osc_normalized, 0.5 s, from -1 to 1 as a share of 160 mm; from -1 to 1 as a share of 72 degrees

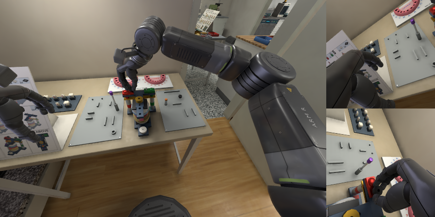R 564 32 978, 0 0 -100, 67 74 0, 12, tips 14 32 124, 25 58 125, 7 61 126, -10 43 56, -22 42 50. L 394 248 1013, 1 0 -100, -99 -17 -1, 74, tips 15 -2 124, 24 -91 126, 7 -92 125, -10 -40 66, -21 -39 59. Base. Camera 171 -16 1249, 67 -16 -72, -20 -98 4

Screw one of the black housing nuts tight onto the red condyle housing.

[0.000, 0.000, 0.000, 0.000, 0.000, -0.403, 1.00, 0.007, 0.001, -0.006, 0.000, 0.000, 0.000, 0.000, 0.000, 0.000, 0.000, 0.000, 0.000, 0.000, 0.000, 0.000, 0.000, 0.000, 0.000, 0.000, 0.000, 0.000, -0.56, 0.000, 0.000, 0.000, 0.000, 0.000, 0.000, 0.000, 0.000, 0.000, 0.000, 0.000, 0.000, 0.000, 0.000, 0.000, 0.000, 0.000, 0.000]
